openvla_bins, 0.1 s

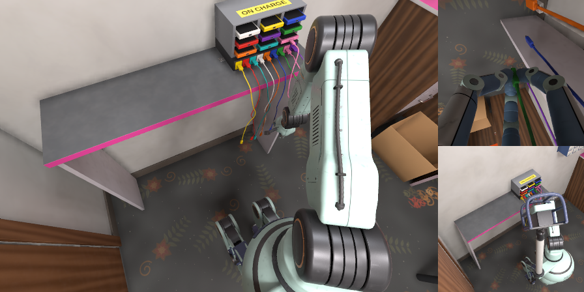R 302 -79 969, 10 13 99, 11 -99 12, 3, tips 0 -5 146, 8 11 147, -10 6 148. Base. Head -25 62. Camera 1389, 0 -47 -88

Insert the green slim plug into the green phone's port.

131 120 108 121 132 128 0 128 128 128 128 128 128 128 128 128 128 128 128 128 128
